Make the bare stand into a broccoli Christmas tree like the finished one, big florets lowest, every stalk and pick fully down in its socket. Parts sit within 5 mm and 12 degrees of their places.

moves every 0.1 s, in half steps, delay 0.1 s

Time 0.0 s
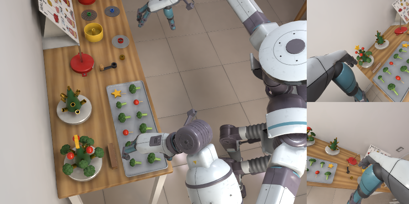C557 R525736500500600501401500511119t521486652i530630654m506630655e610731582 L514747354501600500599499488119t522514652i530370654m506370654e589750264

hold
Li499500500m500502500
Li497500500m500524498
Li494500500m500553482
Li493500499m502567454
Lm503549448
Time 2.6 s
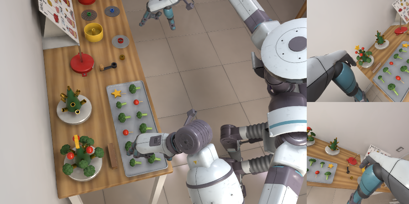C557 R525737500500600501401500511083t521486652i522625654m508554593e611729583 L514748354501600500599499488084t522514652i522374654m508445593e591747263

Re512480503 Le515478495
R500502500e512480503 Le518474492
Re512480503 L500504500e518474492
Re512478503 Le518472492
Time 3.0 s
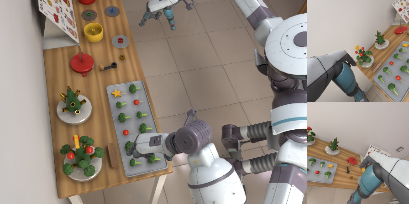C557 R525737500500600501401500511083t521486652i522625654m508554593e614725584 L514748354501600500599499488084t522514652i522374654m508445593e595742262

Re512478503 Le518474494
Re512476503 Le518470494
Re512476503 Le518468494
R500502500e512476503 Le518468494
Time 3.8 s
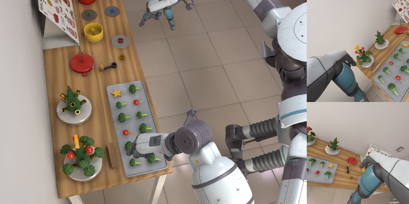C557 R525737500500600501401500511083t521486652i522625654m508554593e618716585 L514748354501600500599499488084t522514652i522374654m508445593e601731260

Re513470501 Le515464495
Re510474502 Le513468499
Re513470501 Le513466499
Re513464501 Le514460497
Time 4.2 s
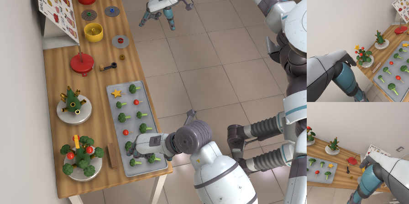C557 R525737500500600501401500511083t521486652i522625654m508554593e621710585 L514748354501600500599499488084t522514652i522374654m508445593e604724259

Re511468500 Le514462497
Re511470500 L500500500e512466498
Re511468500 L498498499e512466498
R499500502e509474499 Le509472499
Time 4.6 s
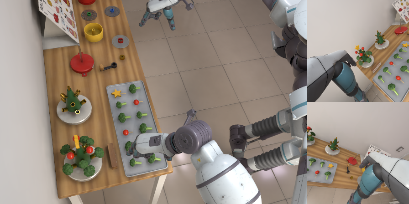C557 R525737500500600501401500511083t521486652i522625654m508554593e623703585 L514748354501600500599499488084t522514652i522374654m508445593e606716259

R500498500e507480499 L500498500e507478499
R500498500e504486500 Le506484500
Re504490500 L500496500
R500498500
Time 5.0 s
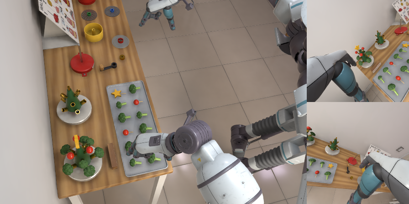C557 R525737500500600500401500511083t521486652i522625654m508554593e625699585 L514748354501600500599499488084t522514652i522374654m508445593e608711259

hold
hold
hold
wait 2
B502497503
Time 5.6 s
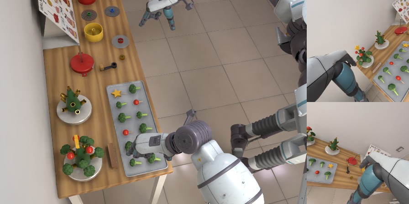C557 R525737500500600500401500511083t521486652i522625654m508554593e625698585 L514747354501600500599499488084t522514652i522374654m508445593e608711259

B505492509
B509486516
B512480522
B516475528
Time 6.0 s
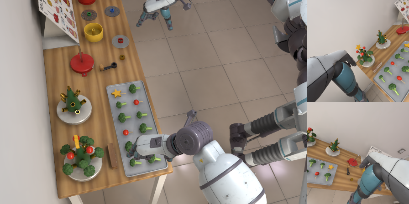C557 R520736499500600501400500507083t521486652i522625654m508554593e616698588 L514747352501600500600499492084t522514652i522374654m508445593e612711261

B519471533
B521468537
B523466539
B524464541
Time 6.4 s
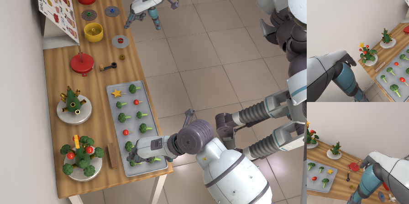C557 R507736497500600501400500498083t521486652i522625654m508554593e598698593 L515747350501600500600499501084t522514652i522374654m508445593e619711267

B524464542
B523464541
B522466538
B520469535
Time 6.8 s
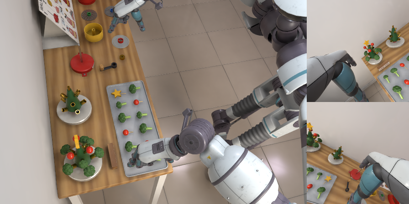C557 R490737492500600500401500486083t521486652i522625654m508554593e569698598 L515747348501600500599499513084t522514652i522374654m508445593e629711277

B518473531
B514478526
B511483520
B507489513
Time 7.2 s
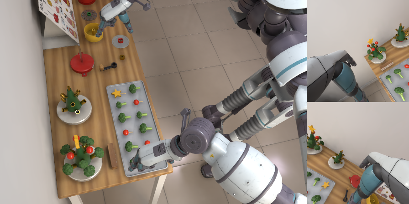C557 R478737487500600500403500478083t521486652i522625654m508554593e547698600 L516747345501600500598499521084t522514652i522374654m508445593e636711285

B503495506
hold
hold
R505506498490504492500t500502501i499497501
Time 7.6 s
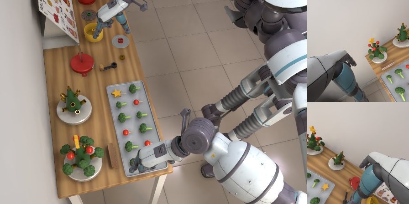C557 R477736486500600500403500476083t521486652i522625654m508554593e541698600 L516747345501600500597499523084t522514652i522374654m508445593e638711287

R508514501480508481500t500506501i499493500
R510522506467514469500t500509501i500491500
R514526508458520461500t500511501i500490500
R518526508450524453500t500511501i500491500
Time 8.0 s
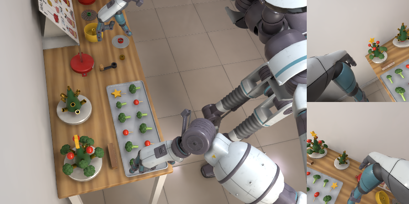C557 R479740485515597484402512482073t521492653i521616655m508554593e544700602 L516747345501600500597499523084t522514652i522374654m508445593e638711287

R519524506447528450500i500490500
R518522508448532448500t500504499i500490500
R516524509449534446500t500506499i500490500
R511524509450536447500t500509500i500496500e545506527
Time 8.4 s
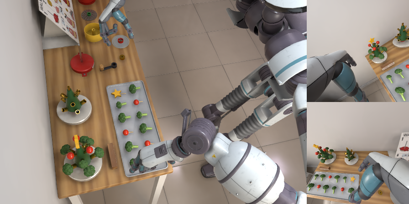C557 R485744485542570442412547493054t522504654i521603655m508554593e556705610 L517747345501600500597499523084t522514652i522374654m508445593e638711287

R510526508452536448500t500510500i500496500
R507528505452538448500t500510500i500497500
R506534500455540447500t500499500i500499500
R504538495458542446500t500502500i501494500m500500498
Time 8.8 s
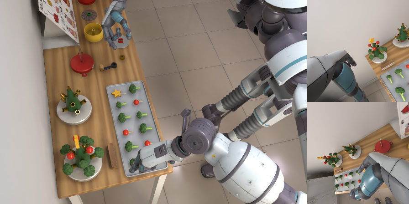C557 R487748484541529413434575494042t522514654i521599655m508554593e564707615 L517747345501600500597499523084t522514652i522374654m508445593e638711287

R505542487458542444500i500499500m500500499
R505544478460542445500t500504500
R504546469463542443500t499504500m500500501
R503546460463542443500t500500499
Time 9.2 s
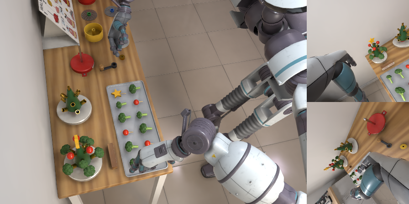C557 R487754480520494402462591487040t522515654i522597655m508554592e567710617 L516747345501600500597499523084t522514652i522374654m508445593e638711287

R503546451465542442500t500503499i500496499m500501500
R504542443468542441500t500501500i500500499
R504538437469542439500t500502500i500498500
R508536434469542439500i500502500m500500501
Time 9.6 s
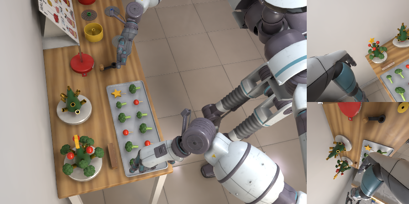C557 R485763468476468408500595467038t521518653i522596654m508555592e564719614 L516747345501600500597499523084t522514652i522374654m508445593e638711287

R509534432471540438500t500501500
R509530430474538437500
R510526428475538435500
R513526427476538434500e449540455
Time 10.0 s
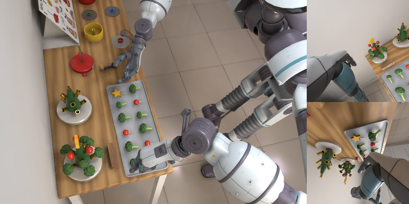C557 R485769457442470424525582449037t521518653i522597654m508555593e558726609 L517747345501600500597499523084t522514652i522374654m508445593e638711287

R515526428479536431500e447540450
R516524429482534430500e445536445
R518522430483532430500
R521524429486530429500
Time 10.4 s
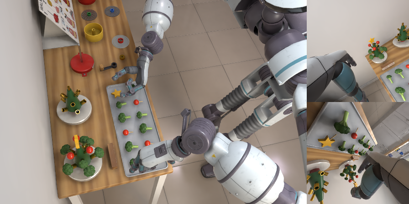C557 R487775443416497446544555429037t521518653i522597654m508555593e548734599 L516747345501600500597499523084t522514652i522374654m508445593e638711287

R523526429491528427500
R524526432496528425500
R522526436501528425500
R523528440503526424500
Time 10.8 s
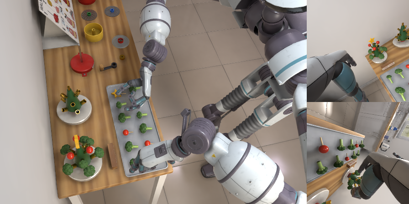C557 R493784428418546466548522415037t521518653i522597654m508555593e531740579 L516747345501600500597499523084t522514652i522374654m508445593e638711287

R522530446508524423500
R522530453510524424500
R523528455514524424500
R527528461516524424500e455488425
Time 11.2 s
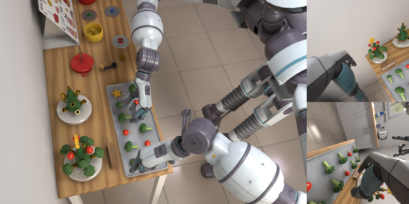C557 R498791420444581481541506409037t521518653i522597654m508555593e522738567 L516747345501600500597499523084t522514652i522374654m508445593e638710287

R530526465516522424500e463494428
R532522470516520429500
R531516472513518436500
R528512479510514450500
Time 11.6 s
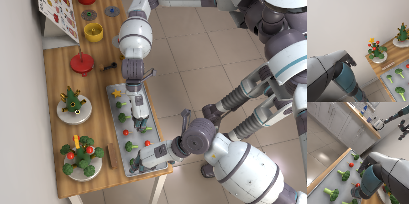C557 R506797414491600498528501404037t521518653i522597654m508555593e514737552 L516747345501600500597499523084t522514652i522374654m508445593e638711287

R523508486509510463500
R511502494504504480500
R505502498
hold
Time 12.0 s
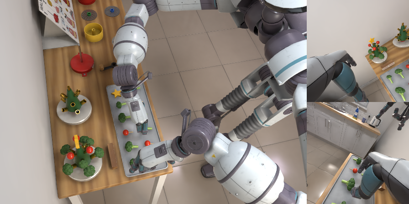C557 R511798411514599503522500402037t521518653i522597654m508555593e513741545 L516747345501600500597499523084t522514652i522374654m508445593e638711287

R500500500500500500500
hold
hold
R504518502502502501500
R507534505502504501500
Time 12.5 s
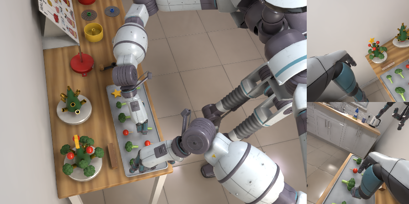C557 R511798411514599503522500402037t521518653i522597654m508555593e513741545 L516747345501600500597499523084t522514652i522374654m508445593e638711287

R508542508501504498500e508514508
R504538506500504500500t500502500i500499500e506510507
R503532503t500505500i500496500
R504526502
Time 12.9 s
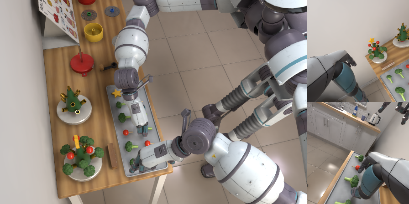C557 R512806412514599504519501402037t522519653i522597654m508555593e515744546 L516747345501600500597499523084t522514652i522374654m508445593e638711287

R502516501t500504500i500496500
R503510499t500504500i500496500
hold
R500502500t500504500i500496500
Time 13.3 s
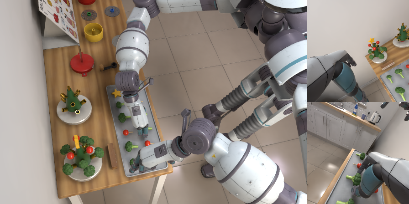C557 R513810413514599504519501402030t521524653i522592654m508555593e515746546 L516747345501600500597499523084t522514652i522374654m508445593e638711287

Rt500504500i500496500
Rt500499500i500501500
Rt500502500i500498500m500500499
Rt500505499i500495499m500500496
Rt501509499i501491499
Rm500500496
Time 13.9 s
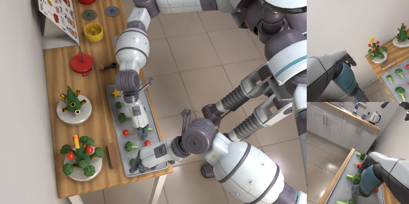C557 R513810413514599503519501402025t522527653i522590654m508555591e515746546 L516747345501600500597499523084t522514652i522374654m508445593e638711287

Rt500509499i501491499m500500496
Rm500500496
R500498500t500509498m500500496 Lt500499501i499502501
R497488501m500500496 L498498504502508501500t500495501i500506500
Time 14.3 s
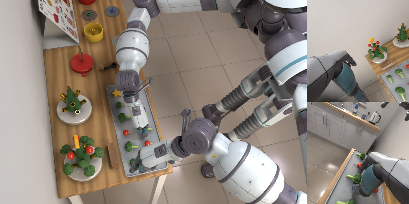C557 R513810413514599503519501402023t522528653i522588654m509555586e515746546 L516747345501600500597499523084t522514652i522374654m508445593e638711287

R495474502 L494496508506516500500t500492501i500509500
R487460505500502500500i501491499m500500496 L490502520508526501500t500489501i500510500
R479452509 L482514534510532502500t500488501i500509500
R463444515499504502500m500501497 L471528555513540501500i500510500
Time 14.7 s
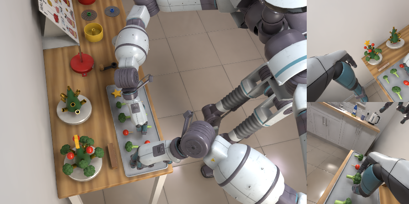C557 R511804413514599503518501402023t521529653i522589655m509555581e515744547 L515747348500600504600499509070t522505653i522385655m508445593e638711287

R450436522498506504500e495460524 L462540575515546500500i500510500
R438430530498508506500e496454531 L454552589516548498500t500499498i500511500
R426424537498510506500e498454532 L450562600517550496500t500496499i500505500
R417420544498510506500e500458532 L449568607518550494500t500492500i500505500
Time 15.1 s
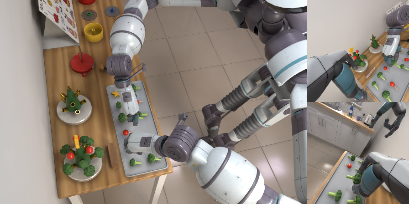C557 R500790418510599501514500401023t521529653i522588655m509556579e514736551 L507756364504599514597499476055t522497654i522398655m508445593e629717289

R411416548497510507500e501456533 L449568609515548495500t500490500i500504500
R405420552497512507500e502458531 L449570609513548495500t500489500
R402422553497512507500e504460528 L449572609514546493500t500499500
R401430556499512508500e503464525 L449574607513546490500t500497500i500506500m500500497
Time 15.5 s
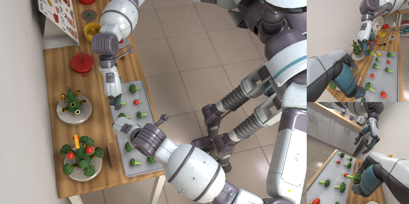C557 R481773428506600498506498400023t521529653i522588655m509556579e514727558 L497771387515597521583499444042t522486653i522403655m508445593e607730297

R399434556498512510500e502466520 L448572604510546491500i499500500m501500500
R395444556498514510500e502472516 L451576603510546491500t500496500
R390452556497516512500e502474512 L452572599508544490500t499500500i500498500m500500501
R386468555497516512500e498482504 L464572587506540490500t499497500i500499500
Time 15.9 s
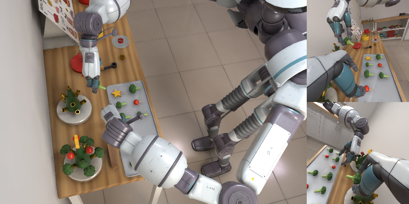C557 R459760439499600496496496400023t521529653i522588655m509556579e514720562 L487786409529593522559500420039t522484653i521403655m509445593e583743314

R384484551499516513500e497490497 L473560571506534492500
R384512545499518513500e494502489 L486548550503526493500t500497500
R389534534498518514500e492512482 L493534534502520496500
R403558520500516515500e494522478 L498520516501510498500
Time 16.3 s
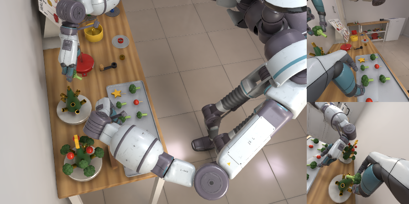C557 R431760450490599495483494402023t521529653i522588655m509556579e513719560 L482799423540590516538500407037t521482654i521403655m508445593e564751334

R418570509501514513500e494528474 L500506504500504500500
R437580500500512511500e494532474
R452580495500512511500
R465574490501510509500
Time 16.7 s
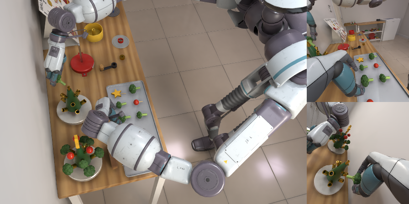C557 R417773451483599496476492403023t521529653i522588655m509556579e512723556 L482799423541590516536500407037t521482654i521403655m508445593e564752335

R475566487501506507500
R484556487501506507500
R490548487 L500500500
R496536490500504504500
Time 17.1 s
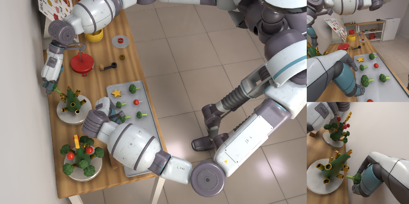C557 R412786449479598498471492405023t521529653i522588655m509556579e511729551 L482799423541590516536500407037t521482654i521403655m508445593e564752335

R499526493
R500514496
hold
hold
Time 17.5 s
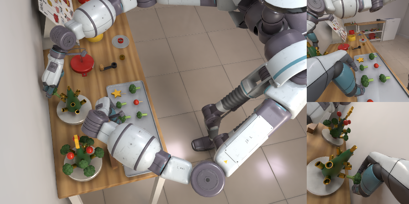C557 R412790448478597498470491405023t521529653i522588655m509556579e512732549 L482799423541590516536500407037t521482654i521403655m508445593e564752335

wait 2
Le498486495
Le491462485
L498498499e486446481
Le486442481
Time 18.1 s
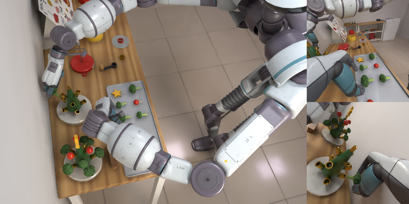C557 R412790448477597498470491405023t521529653i522588655m509556579e512732549 L482799424541590516536500407037t521481654i521403655m508445593e563748334

Le485442483
Le486442486
Le485442489
Le486440492
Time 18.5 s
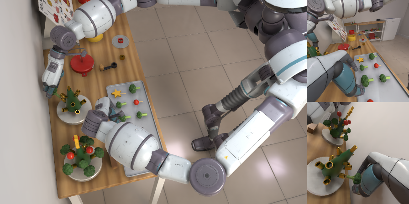C557 R412790448478597498470491405023t521529653i522588655m509556579e512732549 L482799423541590515536500407037t521481654i521403655m508445593e559733330

L500500500e484442496
Le486446498
hold
Le496484500
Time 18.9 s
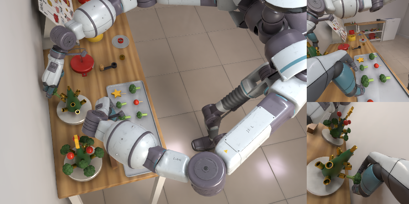C557 R412790448478597498470491405023t521529653i522588655m509556579e512732549 L482799423541590515536500407037t521481654i521403655m508445593e557724329

L500500500
hold
hold
R503502503 L509518504
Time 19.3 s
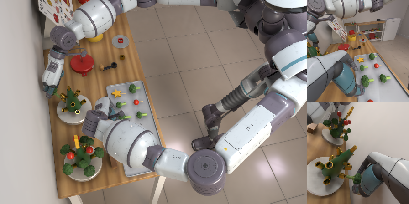C557 R412790448477597498470491405023t521529653i522588655m509556579e512732549 L482799423541590516536500407037t521481654i521403655m508445593e556722329

R505504504497502501500 L518532509
R505506504 L521542511
R506506500 L518536509t500498500i500502500
R508506497 L517530507t500495500i500505500
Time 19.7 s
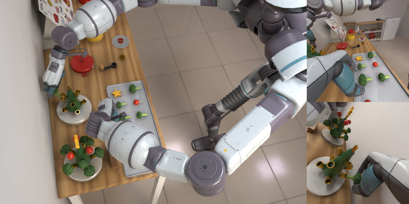C557 R412791448477597497469490405023t521529653i522588655m509556579e513733551 L485805425541590516536500407037t521481654i521403655m508445593e557725329

R510510496 L511524505e502508501
R508510497 L506514502t500495500i500505500e500502500
R508510497e499496502 L504510502t500496500i501505500e500502500
Lt500496500i501505500e500502500
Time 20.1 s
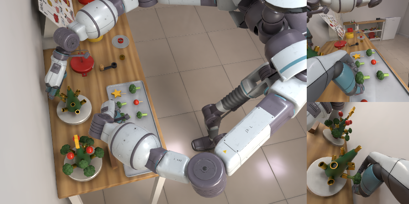C557 R414793448477597497469490405023t521529653i522588655m509556579e513733552 L487810426541590516536500407029t521476654i522408655m508445592e558728329

R503500499 Lt500496500i500505500
L502500501t500495500i500505500
Lt500497499i500503499
Rt501508499i501491498m500500499 L500500500t501494499i501506499m500500498
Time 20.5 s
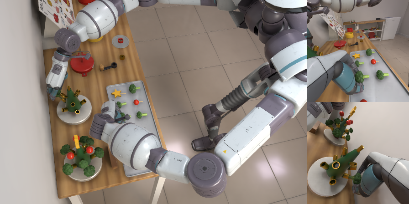C557 R415794448477597497469490405023t521529653i522588655m509556579e513733552 L488810426541590516536500407025t521474654i522412655m508445592e558728329

Lt501491498i501509498m500501496
hold
Lt500490498i501509498m500500496
Lm500500496
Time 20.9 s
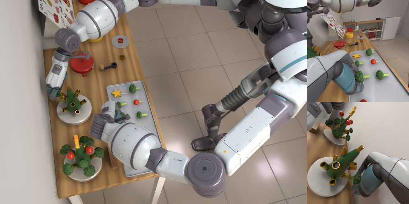C557 R415793448477597497469490405024t522528653i522587654m509556578e513733552 L488810426541590516536500407023t521472653i522413654m509446589e558728329

Lm500500496
R501500498 Lm500500496
R505504498
R509508495t501507499i501494499 Lt501491499i501509499m500500496
